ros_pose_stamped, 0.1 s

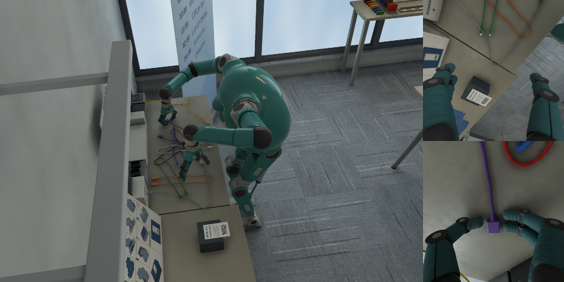R 457 -240 749, 3 -7 -100, 78 62 -2, 30, tips 0 -25 129, 12 22 129, -12 23 130. L 331 423 995, 1 1 -100, -86 -51 -1, 126, tips 0 75 145, 12 -74 147, -12 -74 147. Base. Camera 343 1630 2312, -6 -72 -69, -99 13 -5
right_pose: {position: {x: 0.4571, y: -0.2405, z: 0.7490}, orientation: {x: 0.435, y: 0.900, z: -0.024, w: 0.027}}
right_gripper: {position: 0.0300}
right_thumb: {thumb_x: 0.0000, thumb_y: -0.0246, thumb_z: 0.1293}
right_index: {index_x: 0.0115, index_y: 0.0222, index_z: 0.1291}
right_middle: {middle_x: -0.0115, middle_y: 0.0229, middle_z: 0.1303}
left_pose: {position: {x: 0.3311, y: 0.4226, z: 0.9948}, orientation: {x: -0.868, y: 0.496, z: -0.003, w: 0.005}}
left_gripper: {position: 0.1261}
left_thumb: {thumb_x: 0.0000, thumb_y: 0.0751, thumb_z: 0.1454}
left_index: {index_x: 0.0115, index_y: -0.0741, index_z: 0.1465}
left_middle: {middle_x: -0.0115, middle_y: -0.0741, middle_z: 0.1465}
base: {forward: 0.0000, left: 0.0000, turn_left: 0.000}

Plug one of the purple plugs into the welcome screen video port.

right_pose: {position: {x: 0.4571, y: -0.2428, z: 0.7480}, orientation: {x: 0.435, y: 0.900, z: -0.028, w: 0.026}}
right_gripper: {position: 0.0322}
right_thumb: {thumb_x: 0.0000, thumb_y: -0.0250, thumb_z: 0.1298}
right_index: {index_x: 0.0115, index_y: 0.0252, index_z: 0.1331}
right_middle: {middle_x: -0.0115, middle_y: 0.0239, middle_z: 0.1304}
left_pose: {position: {x: 0.3314, y: 0.4226, z: 0.9948}, orientation: {x: -0.868, y: 0.496, z: -0.003, w: 0.005}}
